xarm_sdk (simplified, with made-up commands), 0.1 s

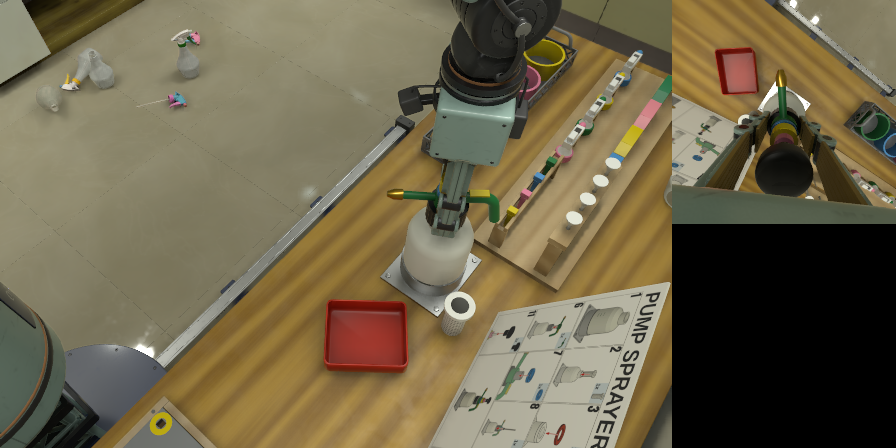R 633 -496 953, 0 0 -100, 90 44 0, 56. Base. Camera 179 -669 1597, 42 36 -83, 63 -78 -2
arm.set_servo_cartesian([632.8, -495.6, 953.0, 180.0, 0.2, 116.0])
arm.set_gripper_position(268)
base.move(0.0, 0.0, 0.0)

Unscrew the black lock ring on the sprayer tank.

arm.set_servo_cartesian([632.9, -495.6, 953.9, 180.0, 0.2, 117.9])
arm.set_gripper_position(352)
